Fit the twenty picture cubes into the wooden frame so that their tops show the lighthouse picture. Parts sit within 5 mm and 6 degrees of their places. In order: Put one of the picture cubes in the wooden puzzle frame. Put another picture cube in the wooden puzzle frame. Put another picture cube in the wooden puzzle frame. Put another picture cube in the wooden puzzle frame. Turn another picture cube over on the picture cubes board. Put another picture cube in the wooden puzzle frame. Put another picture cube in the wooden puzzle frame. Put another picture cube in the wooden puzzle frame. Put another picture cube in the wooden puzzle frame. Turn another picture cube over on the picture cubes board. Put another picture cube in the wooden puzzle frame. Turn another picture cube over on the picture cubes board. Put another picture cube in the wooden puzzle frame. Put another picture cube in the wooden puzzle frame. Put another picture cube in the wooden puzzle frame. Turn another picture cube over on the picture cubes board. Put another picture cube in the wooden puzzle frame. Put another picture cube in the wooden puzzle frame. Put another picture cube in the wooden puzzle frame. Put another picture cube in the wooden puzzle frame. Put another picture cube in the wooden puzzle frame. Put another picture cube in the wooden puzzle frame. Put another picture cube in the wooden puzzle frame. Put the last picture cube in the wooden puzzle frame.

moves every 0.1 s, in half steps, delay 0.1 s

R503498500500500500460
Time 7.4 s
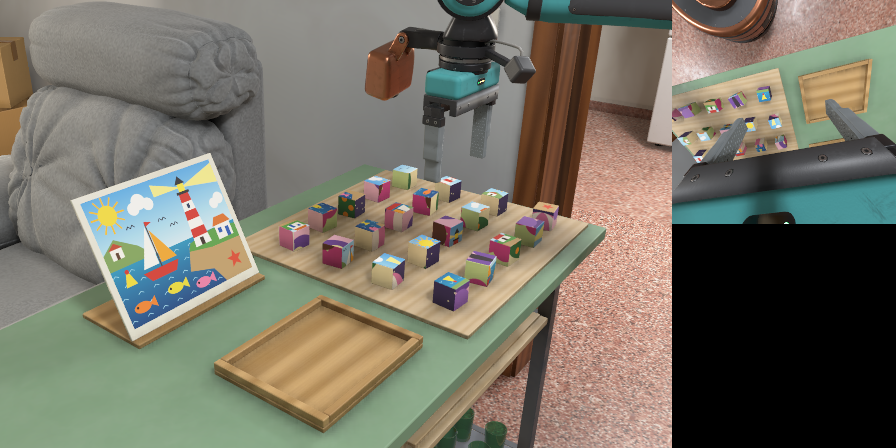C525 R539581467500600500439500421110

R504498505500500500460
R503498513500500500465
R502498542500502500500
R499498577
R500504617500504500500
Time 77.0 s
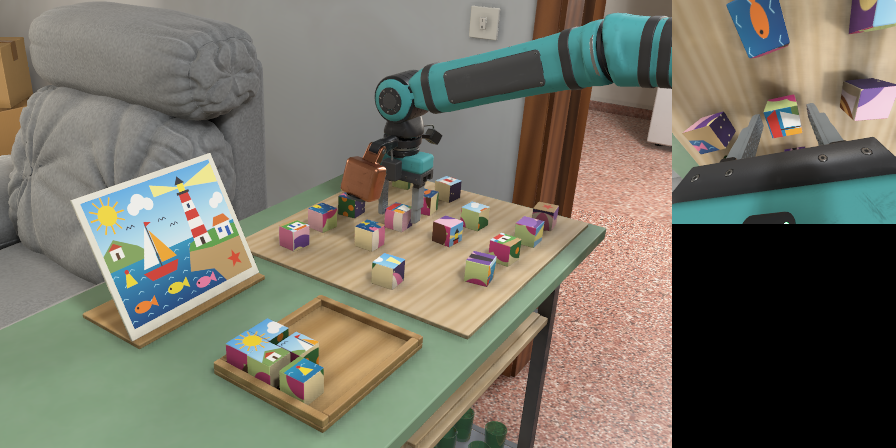C525 R530639556500600500581500441062

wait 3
R502496499500500500493
R502496499500500500504
hold
R502492499
R502484499
R500462497500502500500
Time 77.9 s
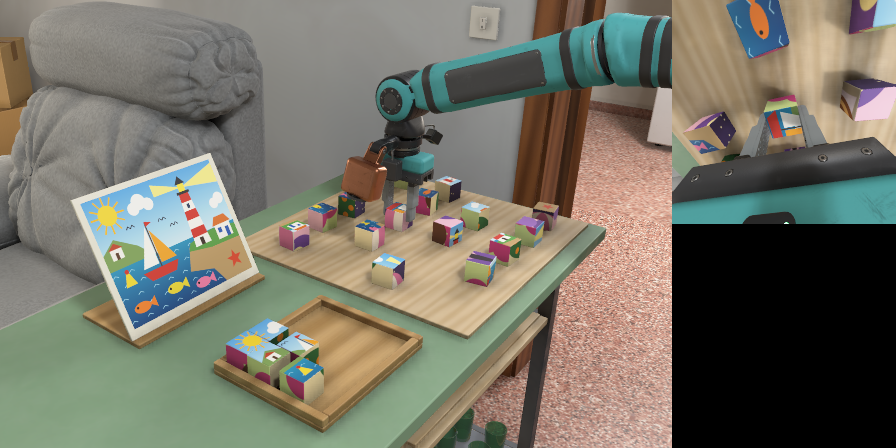C525 R530639556500600500581500441039

R499432496500504500500
R495410479500516500500
R491402454500532500500
R481416423500556500500
R475442393500578500500
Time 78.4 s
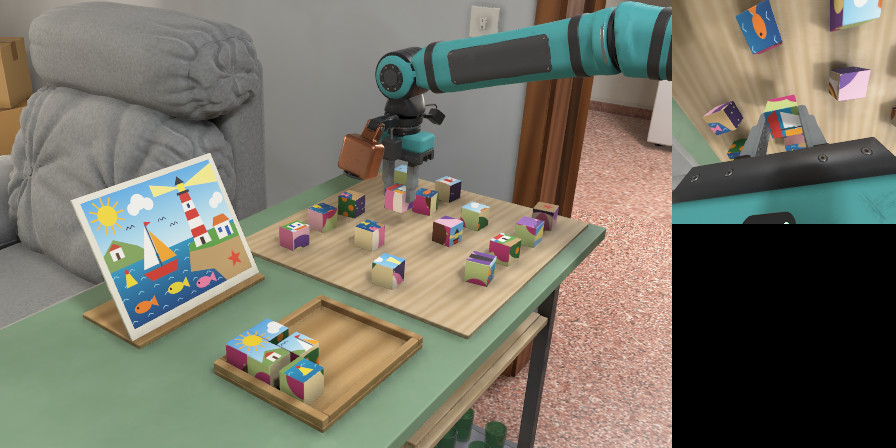C525 R529625552500600500574500433039

R469468373500594500500
R466486360500602500500
R465494356499606502500
R465496355499608502500
R464496355500608502500
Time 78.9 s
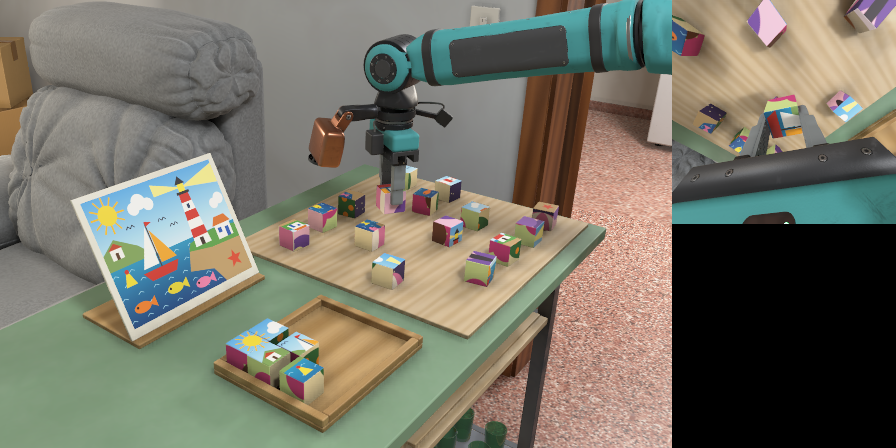C525 R522620526500600501517500401039

R465498354500608502500
R465498354498608500500
R465498354498608500500
R465498355498610501500
R464496355500610500500
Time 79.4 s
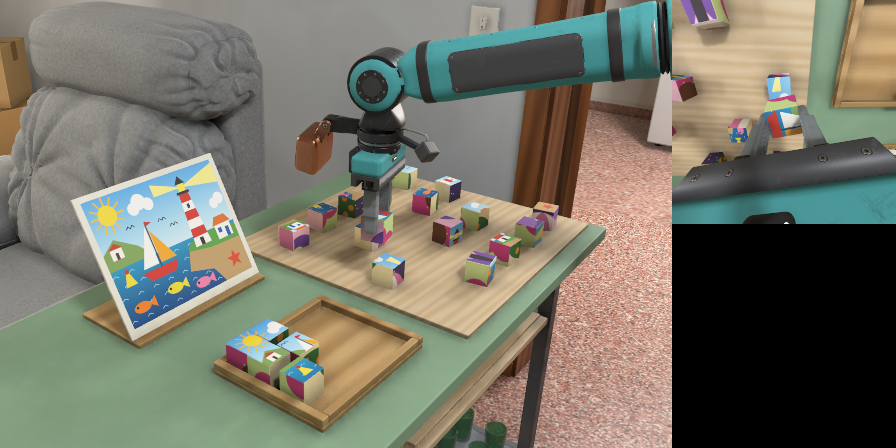C525 R515620497500600500445500417039

R465496355500610500500
R465496355500608500500
R465498355499608502500
R465498355499608502500
R466498356498608501500
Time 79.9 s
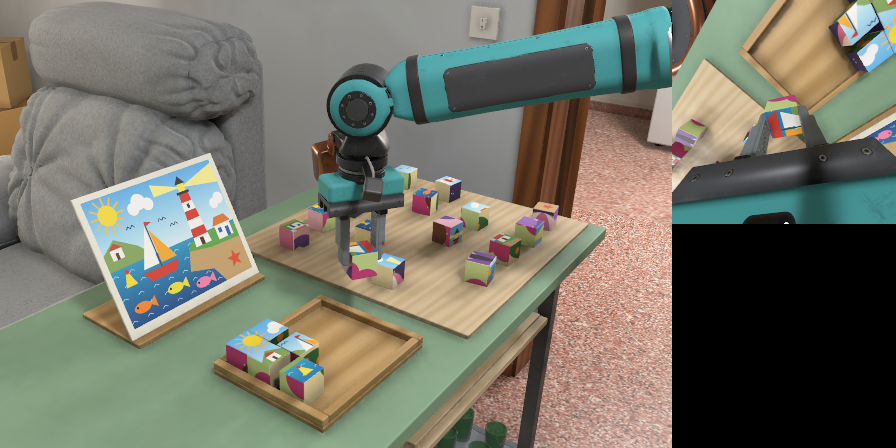C525 R507620468500600501402500478039

R466496358498606500500
R469500368498598500500
R473504385498586500500
R479512410498568501500
R485516437498550501500
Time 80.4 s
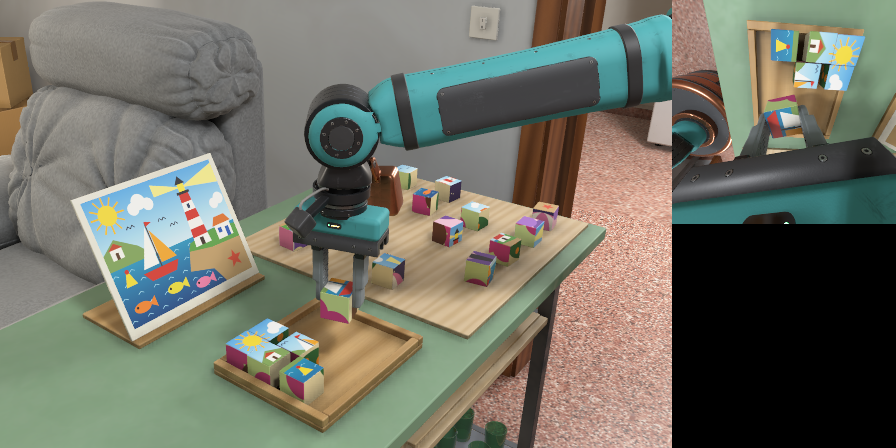C525 R500620441500600501411500545039

R492520461498532501500
R497520481
R501516492
R502512499
R503508500
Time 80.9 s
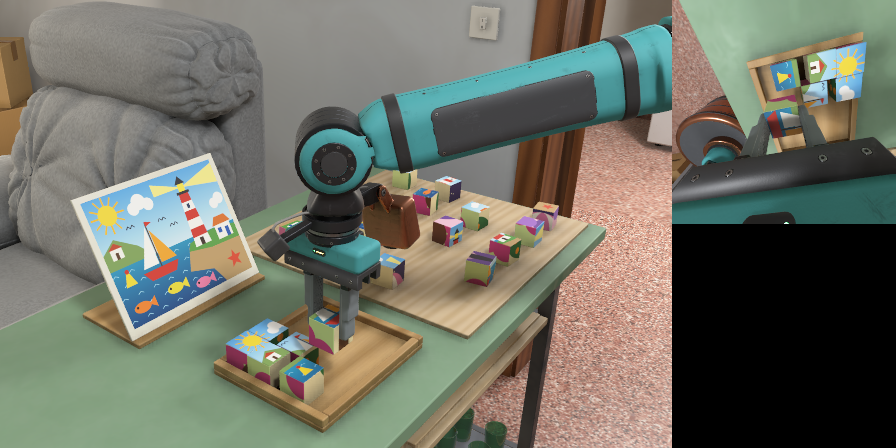C525 R499624435500600500421500561039

hold
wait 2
R503498500
hold
hold
R502506499
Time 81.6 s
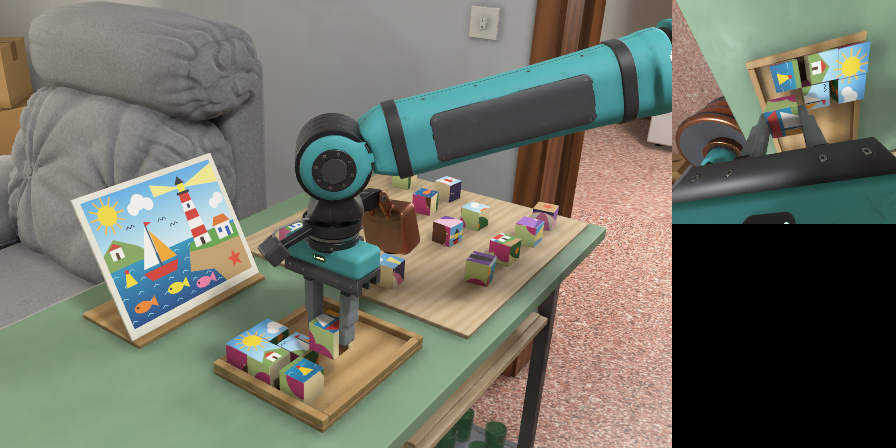C525 R499626435500600500421500561039

R502518499
R502536499
R503550500
R501554502
R501550502
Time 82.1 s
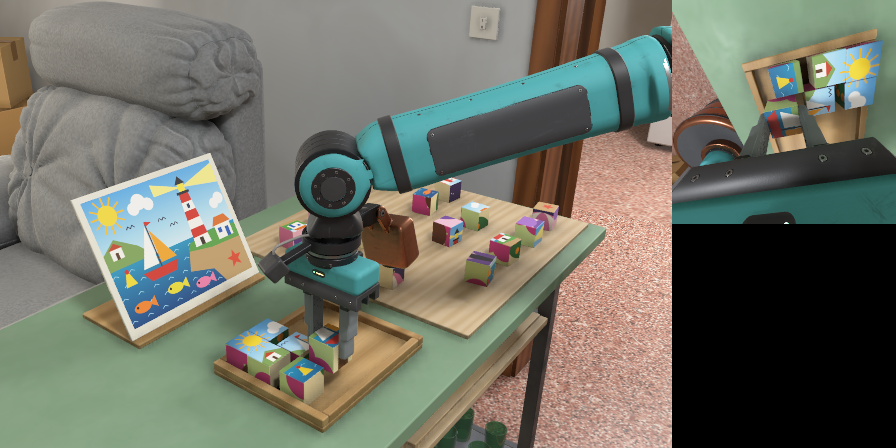C525 R498633434500600500421500561039

R501538502
R498526501
R492514506
R486506508
R484500509
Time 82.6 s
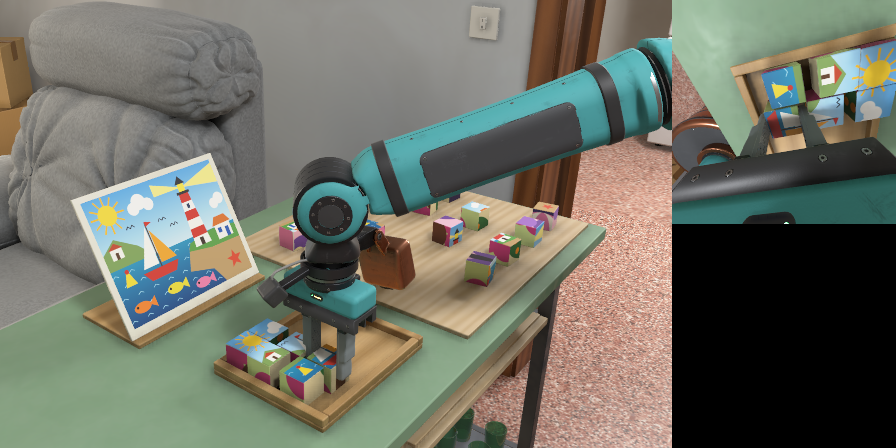C525 R497639435500600500421500561039

R489498506
hold
R498496501
hold
R501496502500500500500
hold
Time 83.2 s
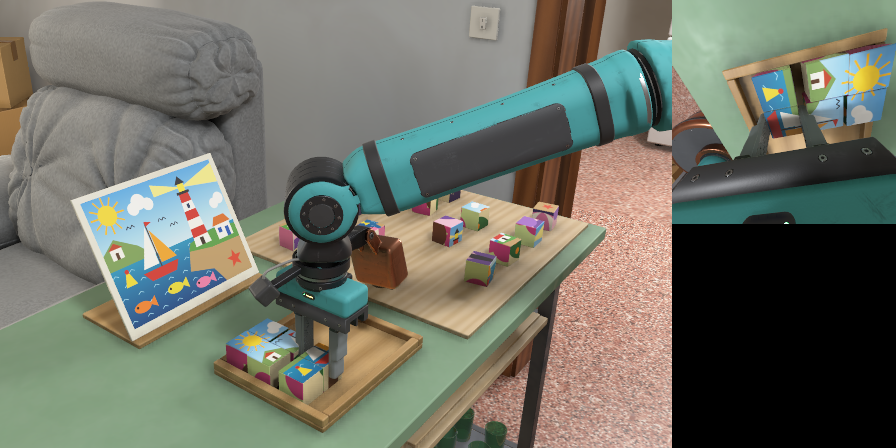C525 R495639436500600500421500561039

hold
R503498500500500500510
R503498500500500500504
R502492499
R500484500
R503462500
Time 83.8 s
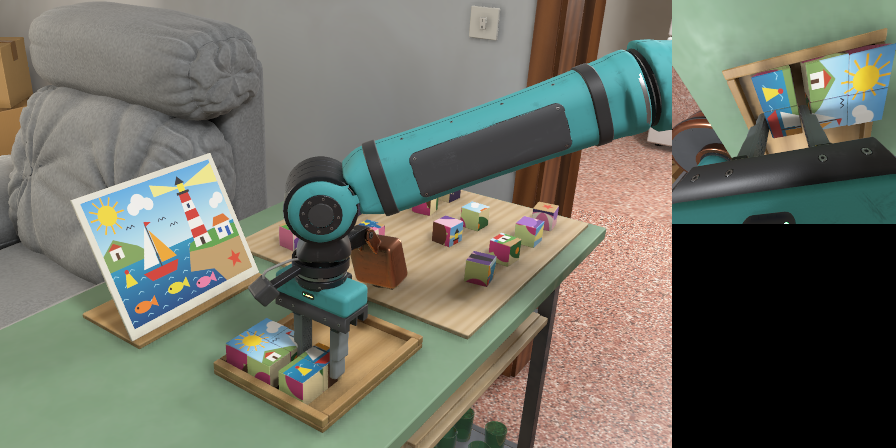C525 R495639436500600500421500561043

R504432502
R508416511500492500500
R513416527500480500500
R524434559500458500500
R540458594500432500500
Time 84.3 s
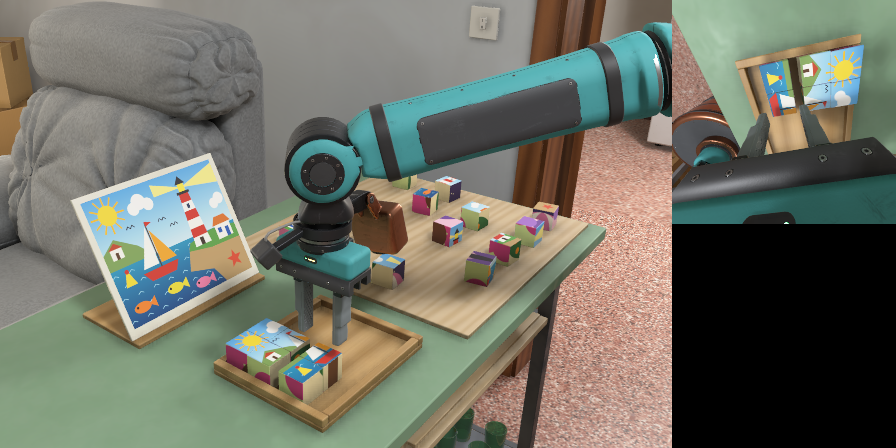C525 R497625440500600500415500553043

R552478625500410500500
R561490646500396500500
R565496655500388500500
R568496661500384502500
R567498661502384502500
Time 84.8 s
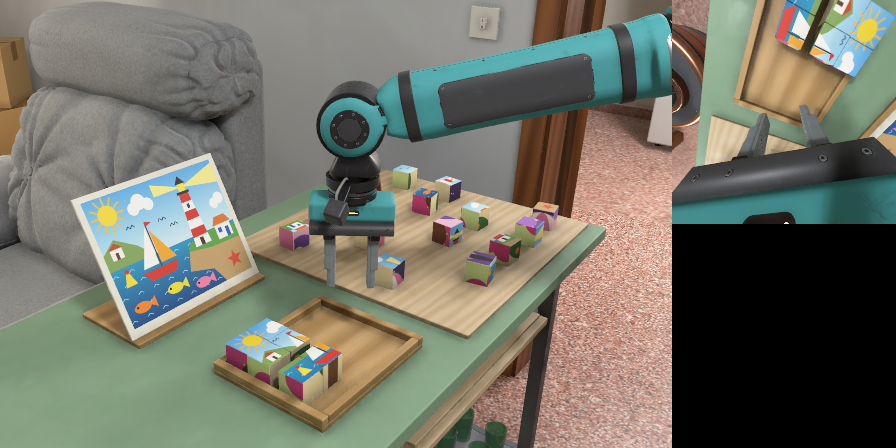C525 R508623467500600499401500486043

R566498659502386500500
R562502648502396501500
R555506631502408501500
R545512603502426501500
R533518574503446500500
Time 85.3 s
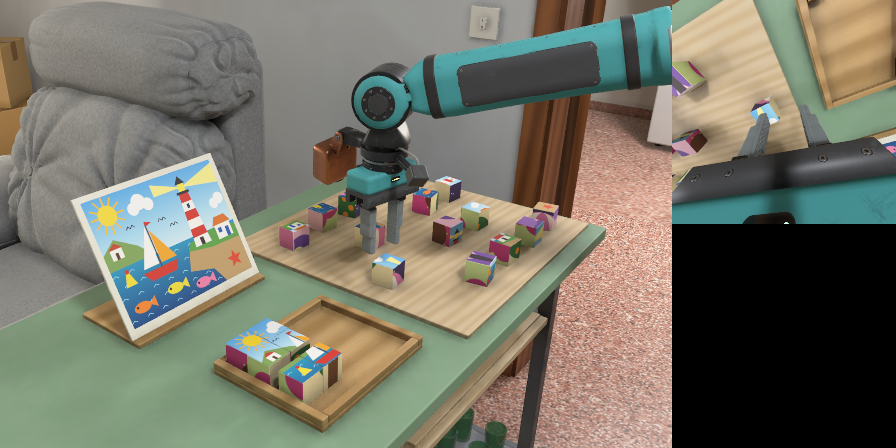C525 R519623495500600499434499425043

R518520545503468500500
R511520524
R506518508500494500500
R504514502
R503510501
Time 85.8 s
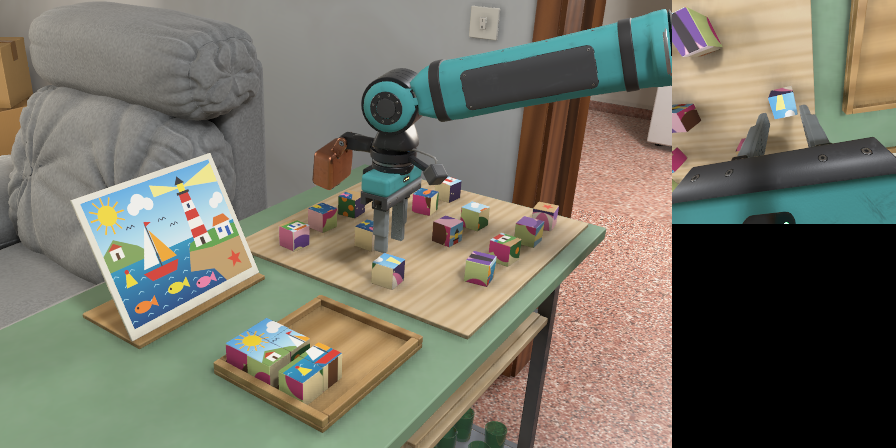C525 R521628501500600500445500416043

hold
hold
hold
hold
R502512499500500500519
R502526499
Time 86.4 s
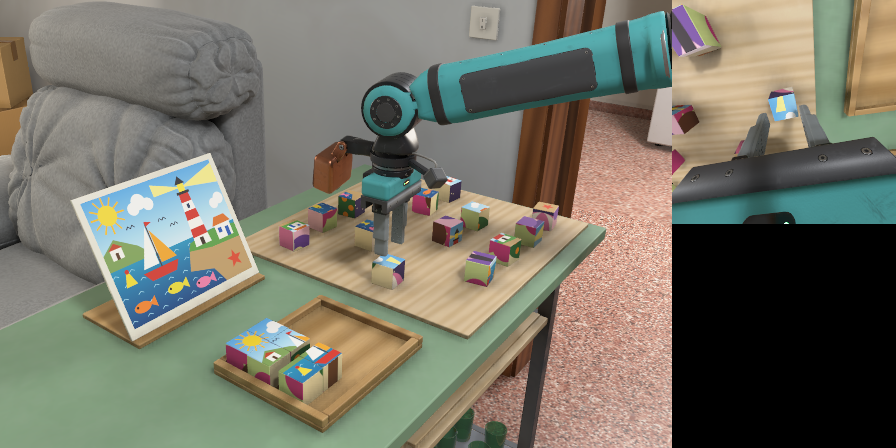C525 R521629501500600500445500416054

R502546499
R503554501
R503548501
R503532501
R502514499501500502500
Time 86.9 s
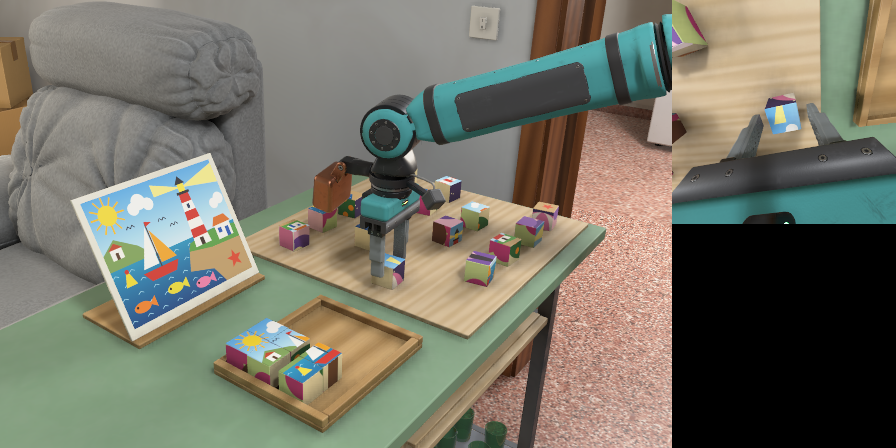C525 R521638501501600500445500416062

hold
R502500499
hold
hold
R503498501500500500472
hold
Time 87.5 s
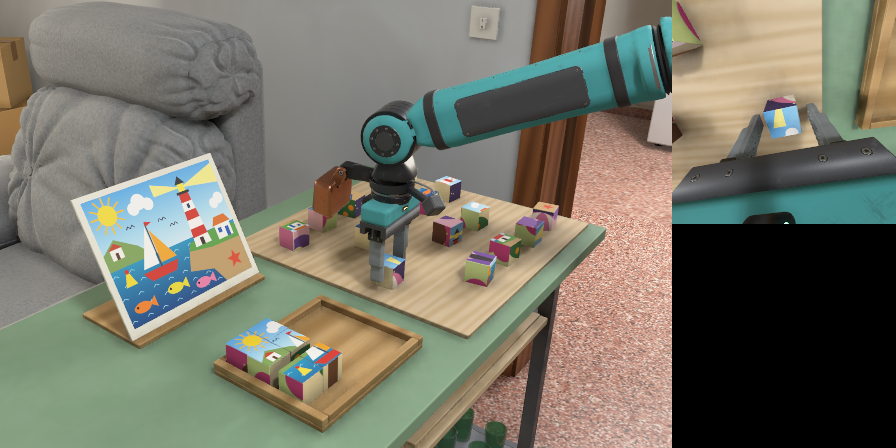C525 R521639501500600500445500416060

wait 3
R502496499500500500494
hold
hold
R503494501
R503484501
R502462499500498500500
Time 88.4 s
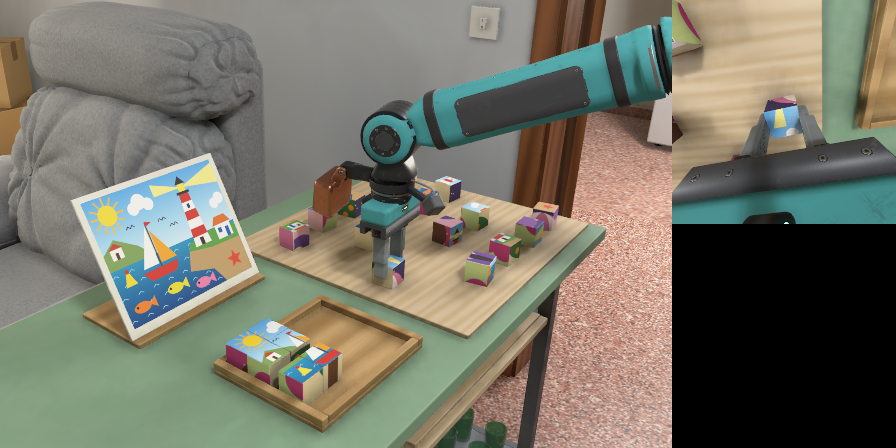C525 R521639501500600500445500416039

R498432497500496500500
R486410483500484500500
R469400463500464500500
R447416437500438500500
R424444412500412500500
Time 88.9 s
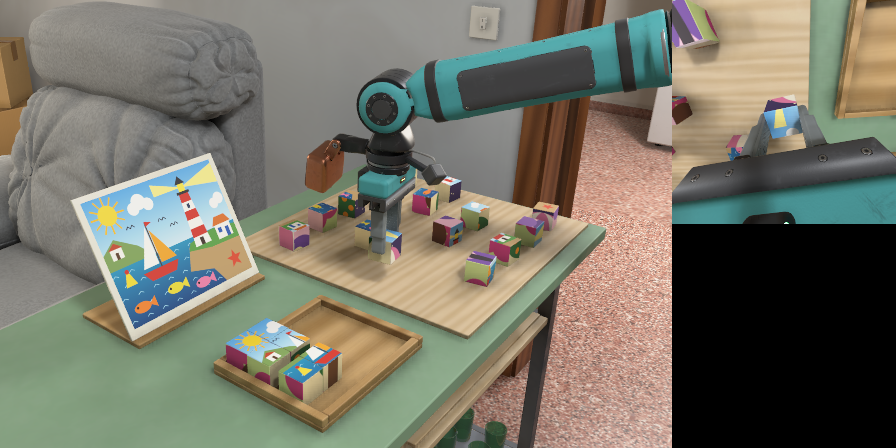C525 R517623497500600500460501408039

R410470393498394501500
R401486383498384501500
R400494380498382500500
R398498380498382500500
R406502389498390500500
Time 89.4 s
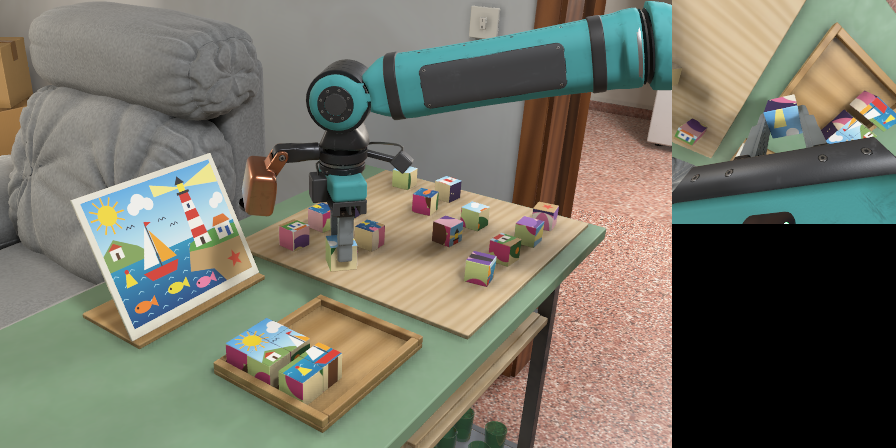C525 R498620474501600501536501407039

R418506402497404501500
R436512424497424501500
R456516446499446502500
R472520468499466501500
R487520482499482501500
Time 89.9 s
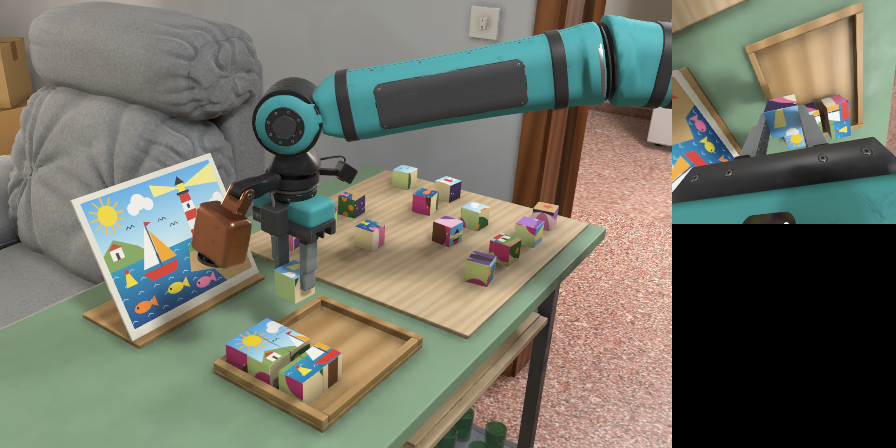C525 R485622459500600500577500437039

R496518493
R500514497
R502508499
hold
hold
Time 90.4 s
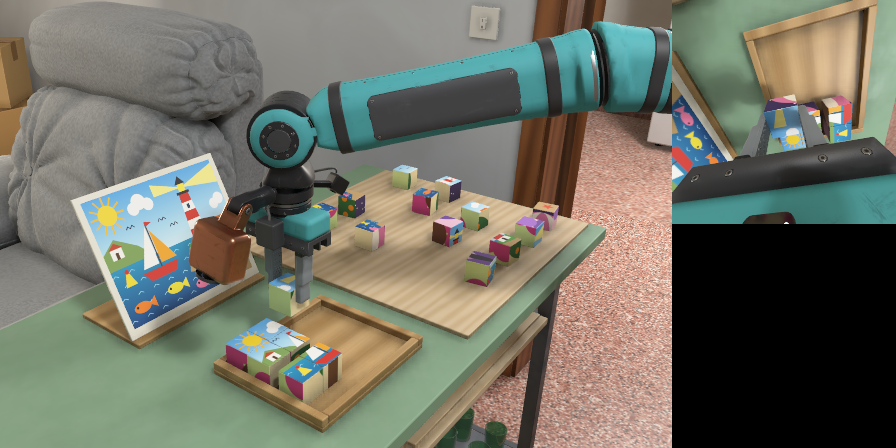C525 R484626458500600500579500439039

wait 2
R503506500
R501518502
R501536502
R503550500
R503556500
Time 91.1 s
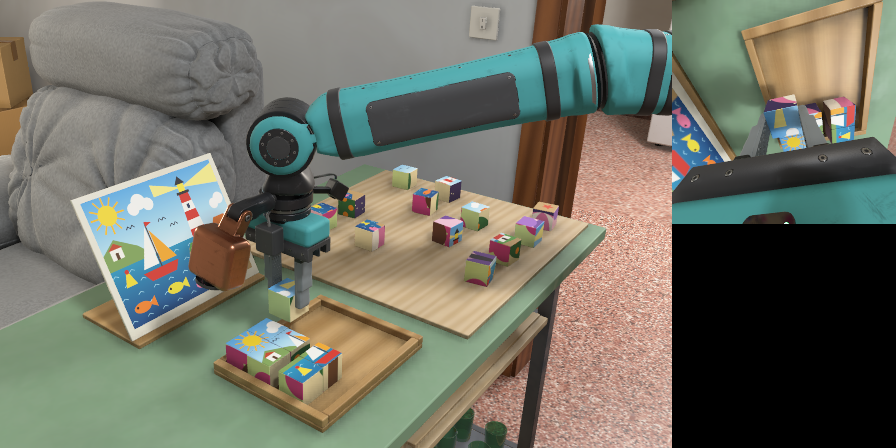C525 R484629458500600500579500439039

R503550500
R503538500
R500526500
R497514500
R497506500
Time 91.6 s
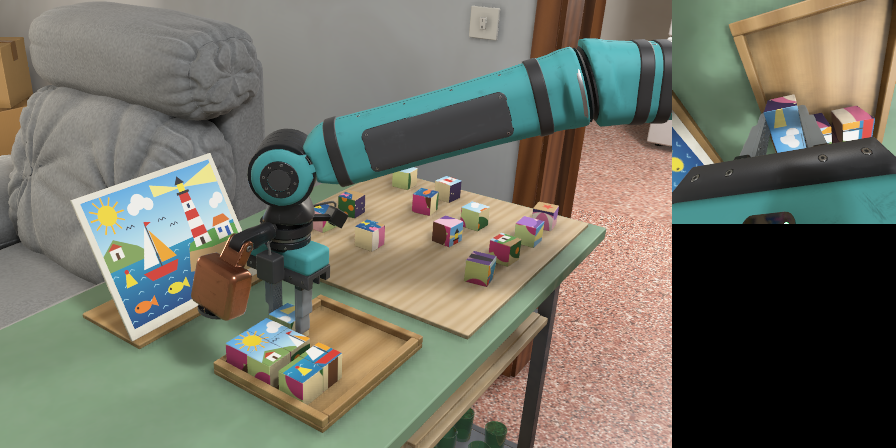C525 R483638458500600500579500439039

hold
hold
hold
R500498500500498500510
R500498500500498500504
R502496499
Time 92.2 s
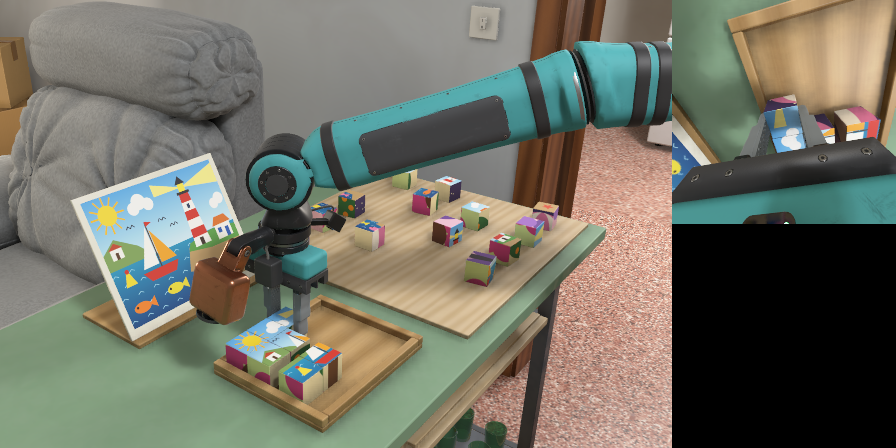C525 R483639458500600500580500440039

R503488500
R503476500
R503446500
R504422505
R510412520
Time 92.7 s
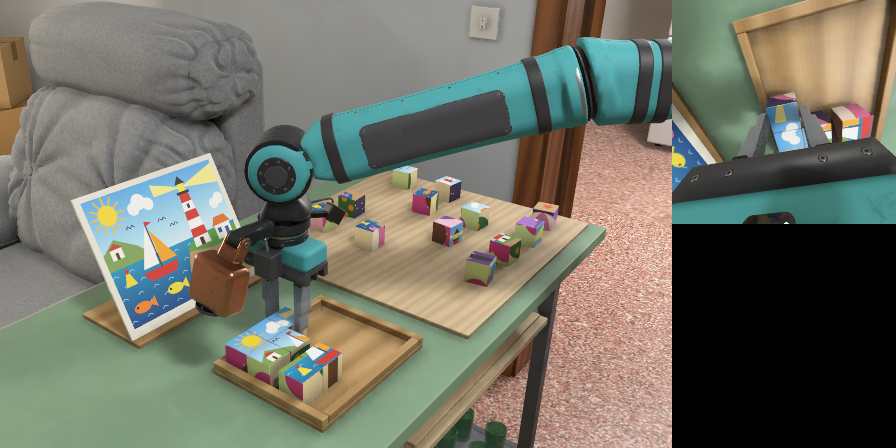C525 R483633458500600500580500440043

R518420544
R531444582
R543468618
R555486646
R560494660
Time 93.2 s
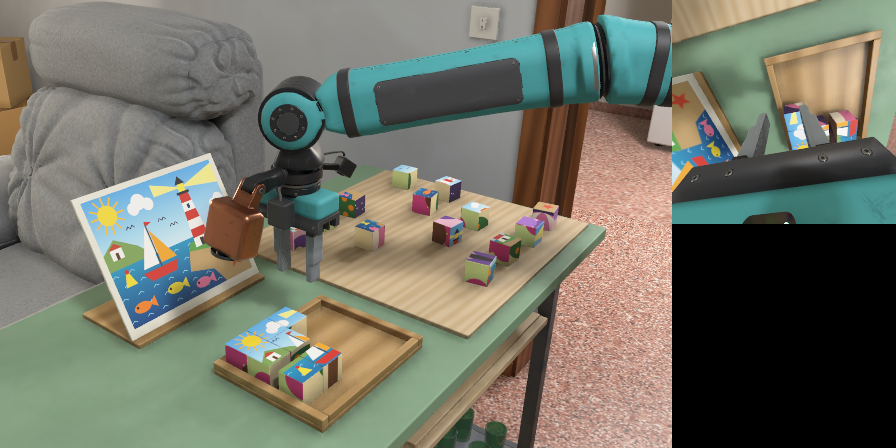C525 R489623475500600499580500440043

R564496667
R565498669503498500500
R566498671
R566498671
R565498671500498500500
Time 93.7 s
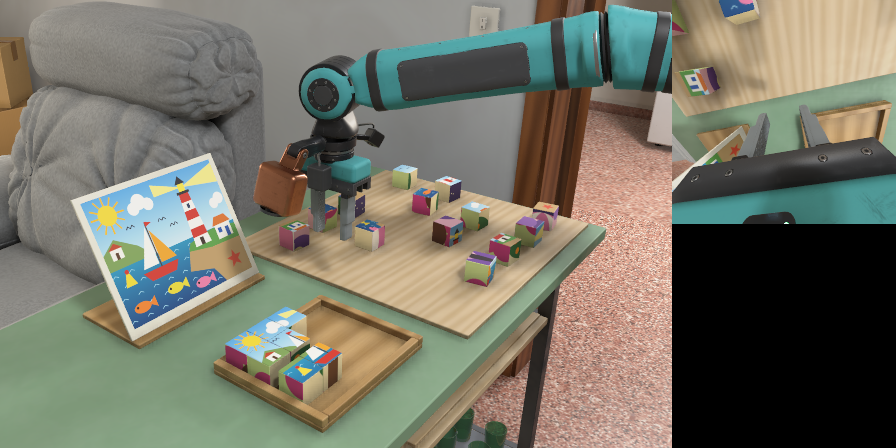C525 R501623508500600500580500441043

R563498672
R564498671
R564498671
R565498670
R563498672502498499500
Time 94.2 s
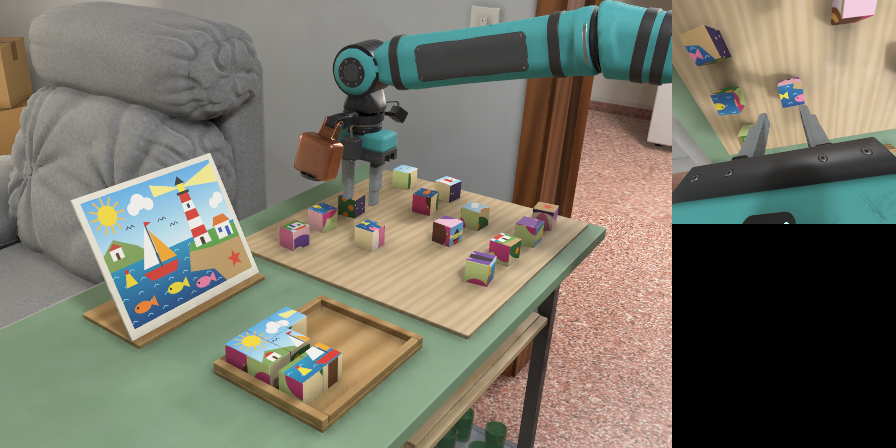C525 R513622543500600499581500441043

R563498672
R563498672
R564498671
R564498671504498499500
R561500668
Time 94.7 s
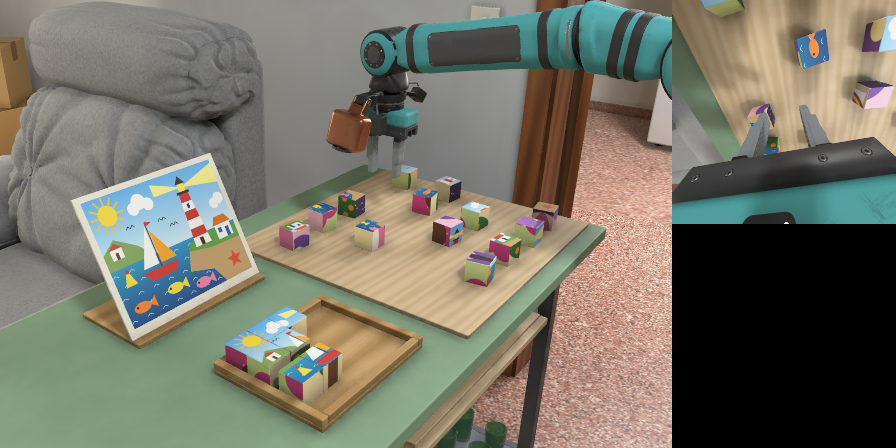C525 R525622577500600499581499442043

R559500662
R554504646
R546510624
R534514591
R524520562
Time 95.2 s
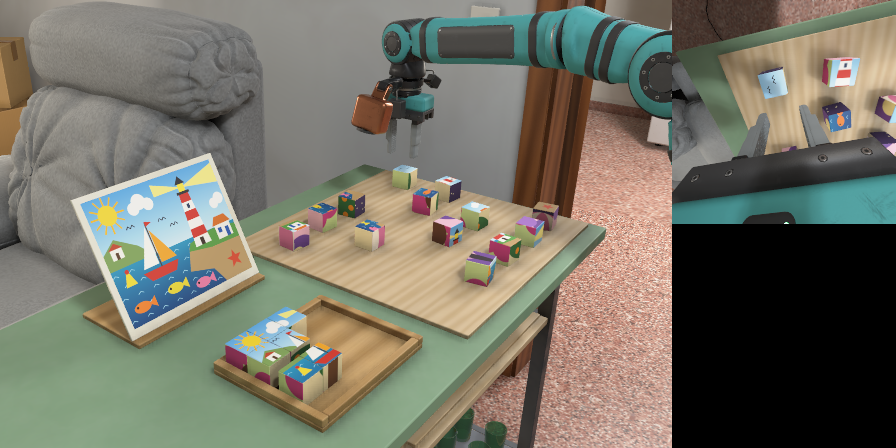C525 R536624605500600500582500443043

R513520532
R506520515
R502514503500498500500
R499510498
R500506497
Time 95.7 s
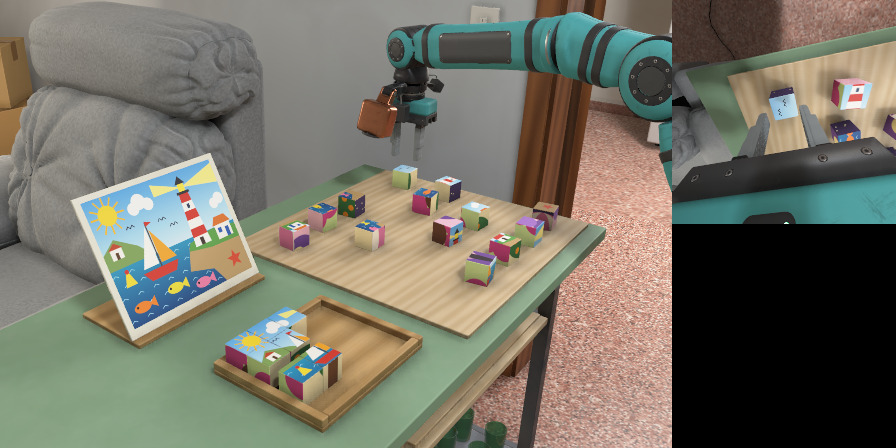C525 R537628610500600500582500443043

hold
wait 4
R499496496
hold
hold
R498496497
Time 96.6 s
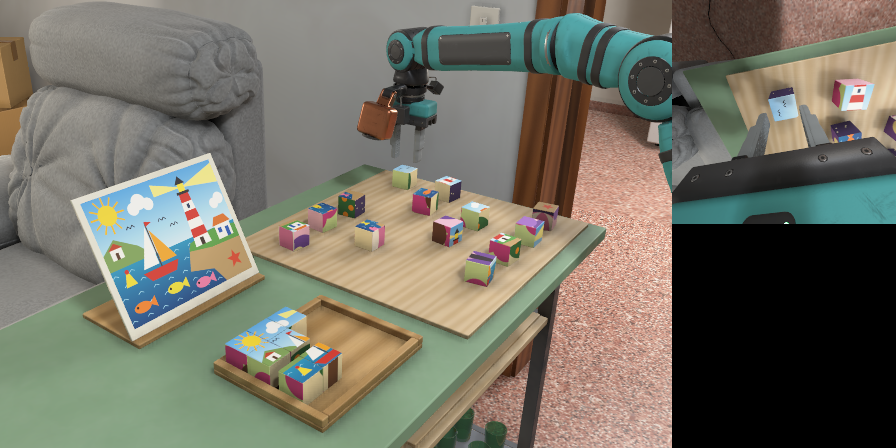C525 R537629609500600500582500443043

hold
hold
R501498497
R501500497500500500519
R501512497
R501526497
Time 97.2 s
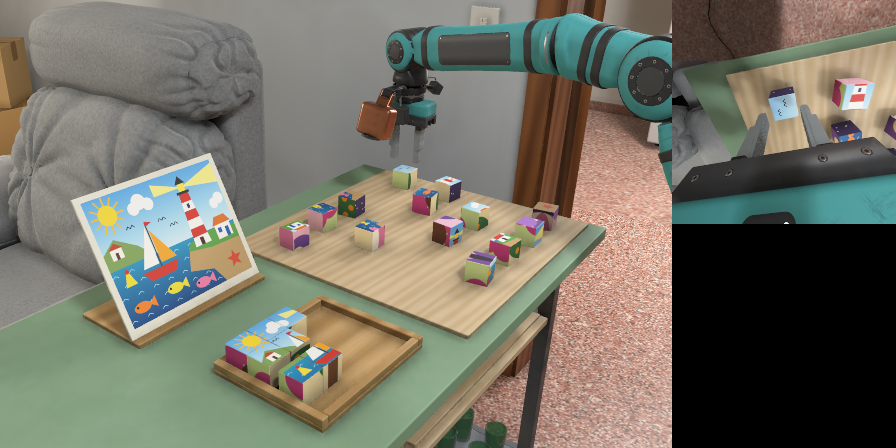C525 R537629609500600500582500443062

R501542497
R501552497
R501546497
R501532497
R501514497
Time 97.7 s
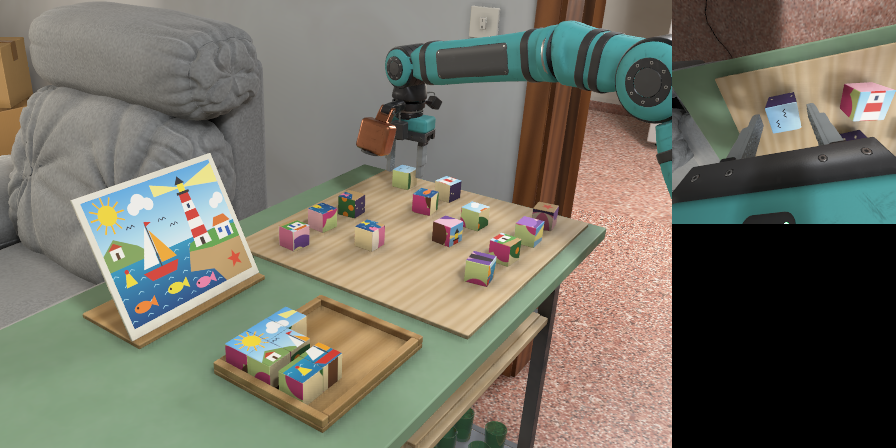C525 R537638609500600500582500443062

R501504497
hold
hold
hold
R501498497500500500472
hold
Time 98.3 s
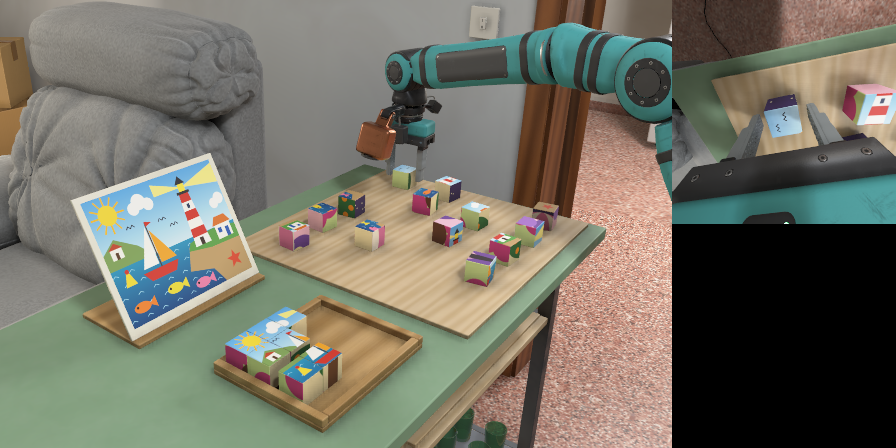C525 R537639609500600500582500443062

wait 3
R501496497500500500493
R501496497500500500504
R501488497
R501476497
R498446494
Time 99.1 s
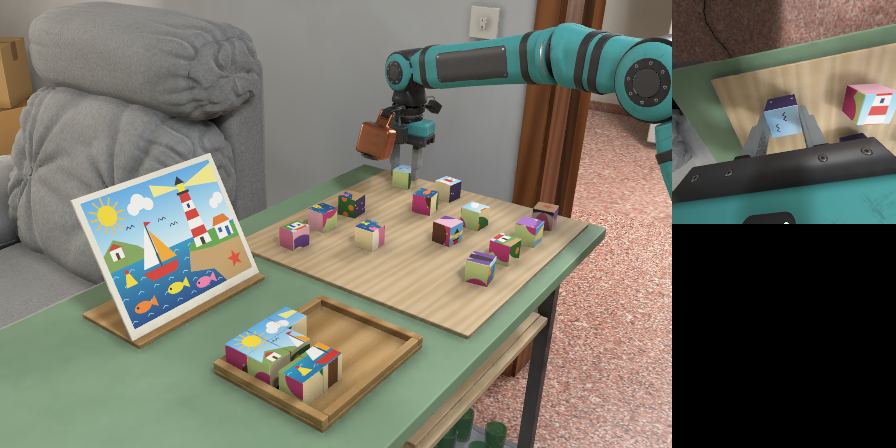C525 R537639609500600499582500443039

R497418485
R490400461
R483402429502502499500
R472426388
R463456358
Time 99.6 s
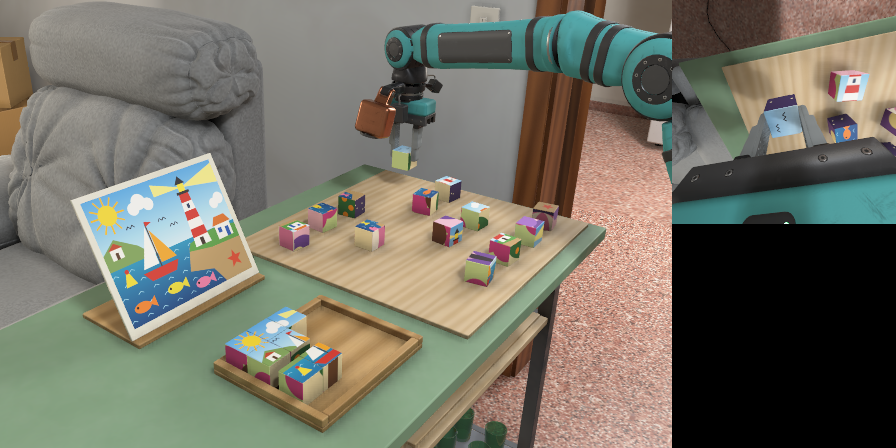C525 R535623603500600500582500443039

R457478337
R455490328498502501500
R456494326
R454496324
R455498323
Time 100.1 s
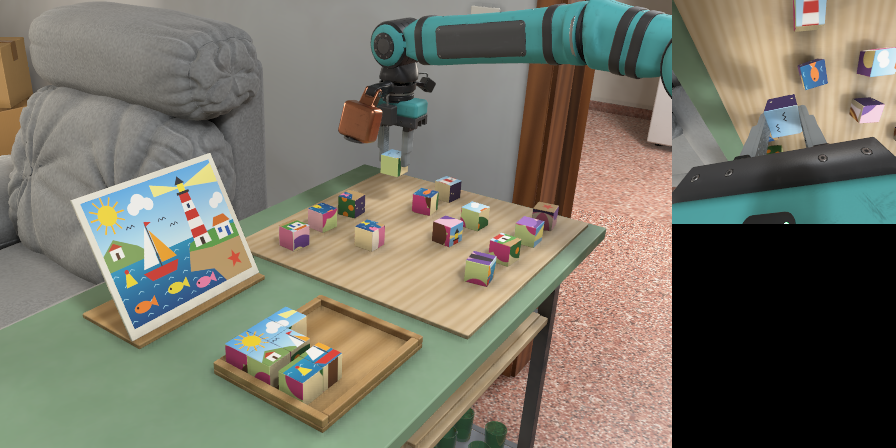C525 R526619570500600500581500442039

R455498323
R455498323498502501500
R456496325
R455498325
R455498325
